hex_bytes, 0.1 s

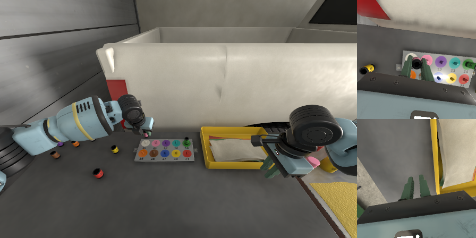R 295 388 192, 0 100 -1, 0 1 100, 15. L -162 433 407, 4 95 31, 99 0 -12, 22. Base. Head 0 40. Camera 516, 0 64 77, 100 0 0

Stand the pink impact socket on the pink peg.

800800800800800800DBF7EF8998317F9800820DD7800800800800800
